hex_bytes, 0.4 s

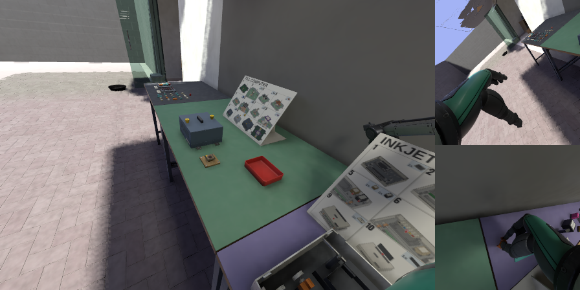R 599 410 412, -16 98 5, 92 17 -34, 0, tips 16 36 124, 16 58 125, 7 45 63, -10 43 56, -22 42 51. L -520 65 205, -12 94 32, 32 34 -89, 96, tips 15 12 123, 21 -106 124, 4 -106 125, -13 -107 122, -28 -104 102. Base. Camera 440, 3 56 83, 100 -6 0

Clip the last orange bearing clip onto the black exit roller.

7F97EB77D800800800FFF80080080080080C802800800800800800800800800800800800800800800800000800800800800800800800800800800800800800800800800800800
